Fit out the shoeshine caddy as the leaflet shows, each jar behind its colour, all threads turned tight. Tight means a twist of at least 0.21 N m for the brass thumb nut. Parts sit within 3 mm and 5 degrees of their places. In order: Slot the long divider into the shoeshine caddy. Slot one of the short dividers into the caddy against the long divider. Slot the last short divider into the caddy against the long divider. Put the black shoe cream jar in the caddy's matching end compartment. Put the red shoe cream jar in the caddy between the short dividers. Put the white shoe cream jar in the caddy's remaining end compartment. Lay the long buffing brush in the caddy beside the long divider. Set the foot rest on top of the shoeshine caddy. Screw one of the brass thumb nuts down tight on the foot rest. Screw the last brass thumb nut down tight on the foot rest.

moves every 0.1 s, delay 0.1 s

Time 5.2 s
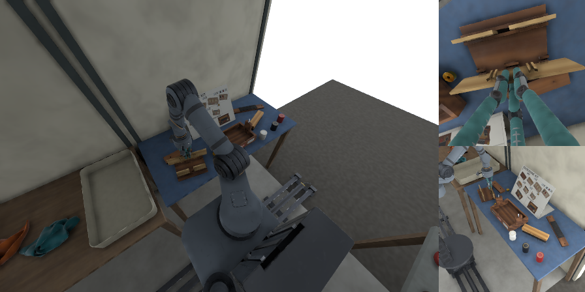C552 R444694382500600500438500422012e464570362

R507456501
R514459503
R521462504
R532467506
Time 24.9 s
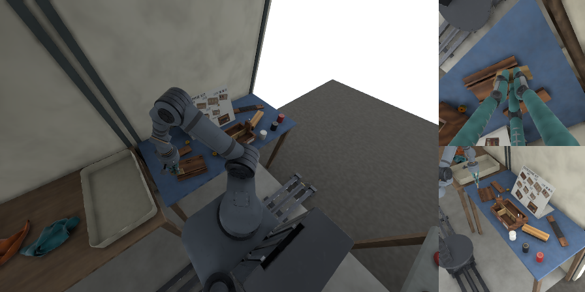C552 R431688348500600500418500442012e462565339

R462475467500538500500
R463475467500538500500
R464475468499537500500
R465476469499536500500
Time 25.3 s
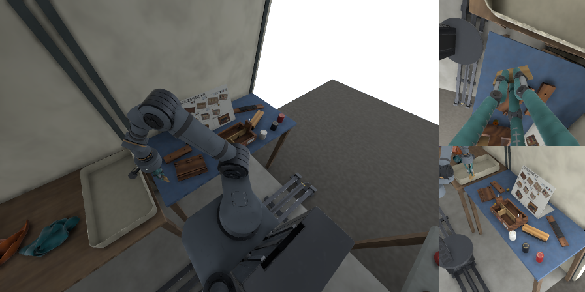C552 R416676334500600501400500494012e457560329

R468478472500533500500
R476484479500525500500
R485490487500515501500
R493495495500507501500
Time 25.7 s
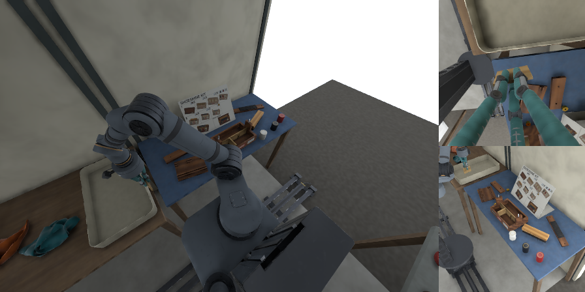C552 R404668324501600500407500536012e451558321

hold
R500500500
hold
R500500500500500500500
B500497500
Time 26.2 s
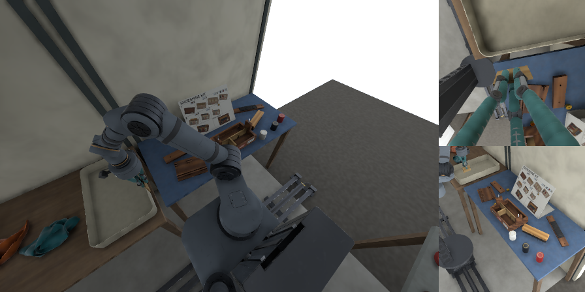C552 R403667323500600500408500539012e450558320

B500491500
B500484500
B500477500
B500470500
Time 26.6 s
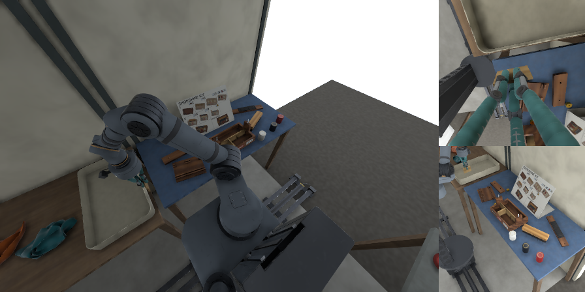C552 R403667323500600501408500539012e449558320

B499464500
B499459500
B500454500
B500449500
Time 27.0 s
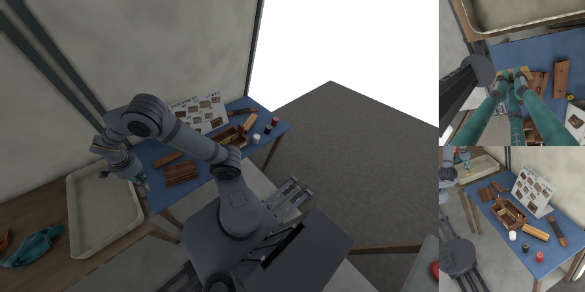C552 R403667323500600501408500539012e448558319

B499444500
B499439501
B500436501
B500433500
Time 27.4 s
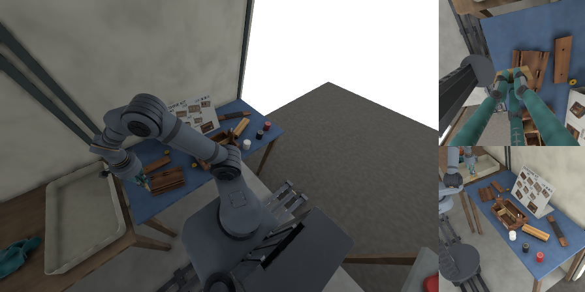C552 R403667323500600500408500539012e447558319

B499430500
B499428500
B499427500
B499426500
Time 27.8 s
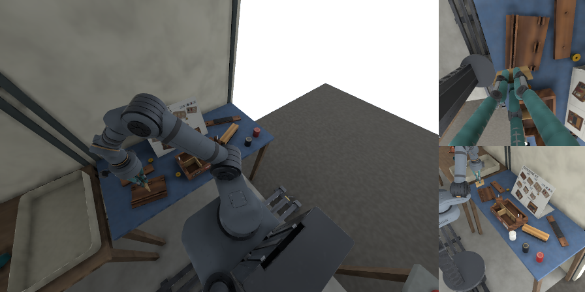C552 R403667323500600500408500539012e447558318

B500427500
B500427501
B499427501
B499430500
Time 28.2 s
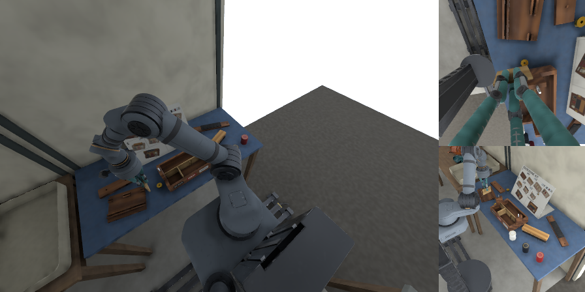C552 R403667323500600500408500539012e447558318

B499432500
B499434500
B499438500
B499443500
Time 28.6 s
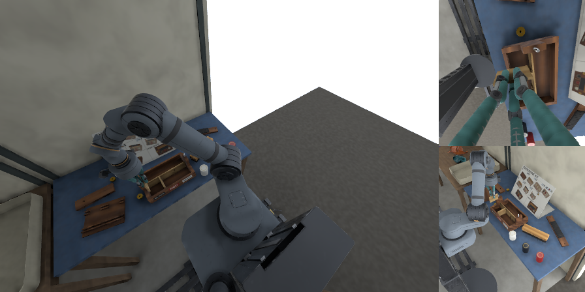C552 R403667323500600500408500539012e447558318

B500447500
B500452500
B499457500
B499463501
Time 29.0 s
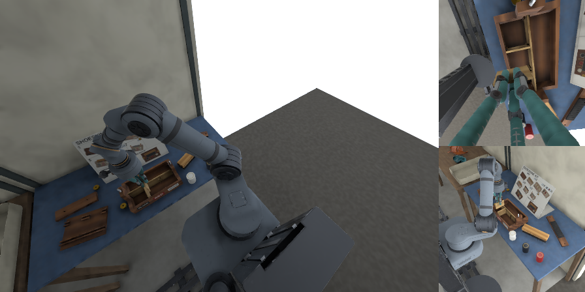C552 R403667323500600500408500539012e448558318

B500468501
B500474500
B500481500
B500488500
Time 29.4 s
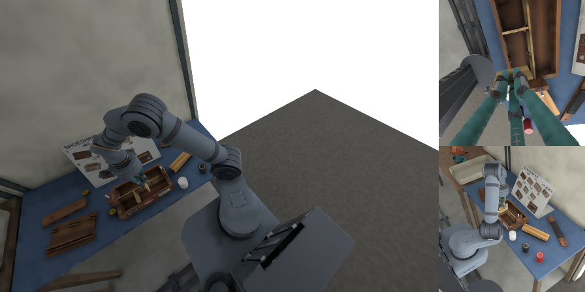C552 R403667323500600500408500539012e449558319

hold
hold
hold
hold
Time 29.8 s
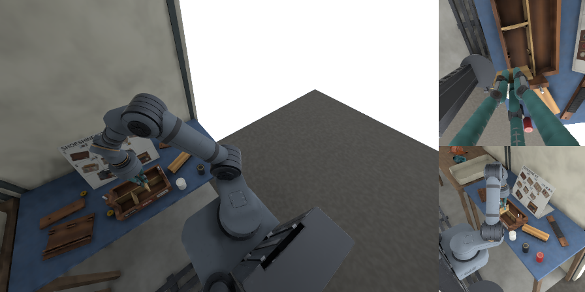C552 R403667323500600500408500539012e450558320

hold
R497506502
R492513505
R486524508
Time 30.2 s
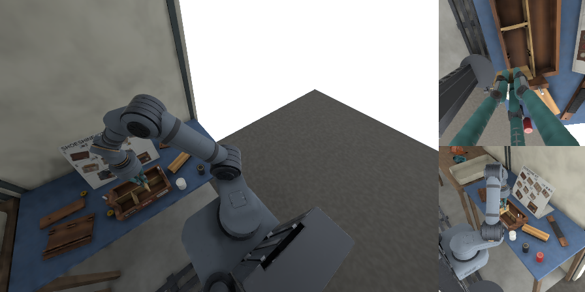C552 R402669324500600500408500539012e449559320

R484532510500501500500
R489530507
R495520503
R499509500
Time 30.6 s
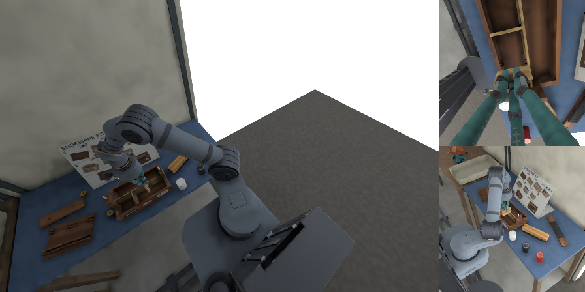C552 R397681327501600500408501540012e441568322

hold
hold
hold
R501505501
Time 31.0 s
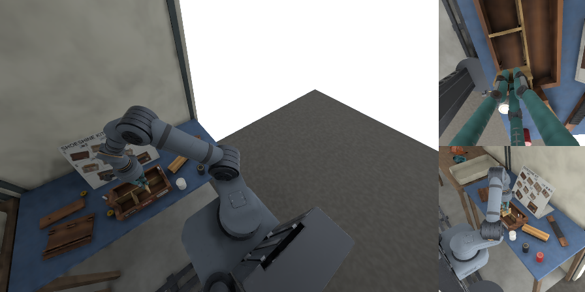C552 R397682327500600500408500540012e440569322

R502510501
R501512502
R500511501
R499509502
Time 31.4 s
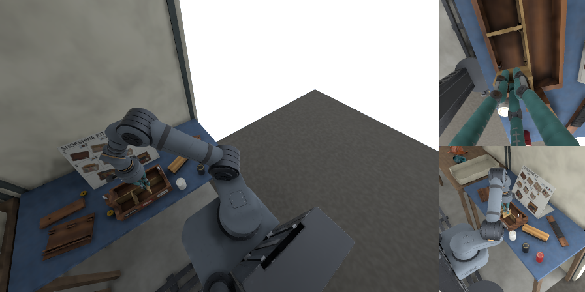C552 R397686327500600500408500540012e439571323

R499508502
R499508502
R499509500
R500509500
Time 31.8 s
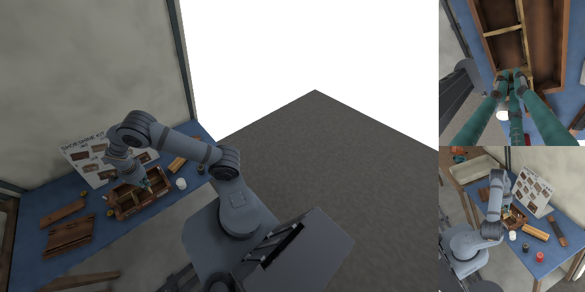C552 R397690328500600500408500540012e438574323

R500509500
R500506500
hold
hold
